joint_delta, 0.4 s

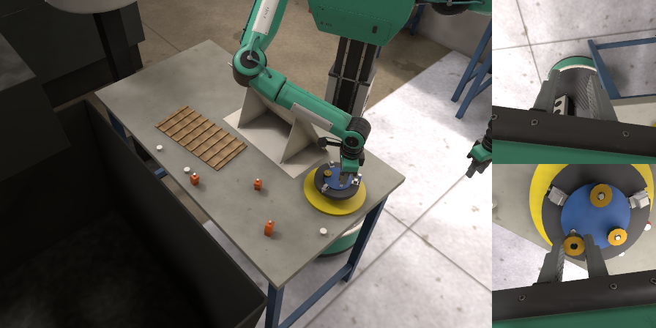R joints 65 -1 -102 82 -114 75 -21, 458 136 983, -1 0 -100, -94 -34 0, 25. L joints -4 99 -52 121 61 -39 -90, 270 517 1006, 0 0 -100, 75 -66 0, 35. Torso joints 907. Base. Camera 1337 211 2023, -58 -29 -76, -44 90 -1

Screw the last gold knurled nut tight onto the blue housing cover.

R489492491478493491494475 L500500500500499500501500 B500500500
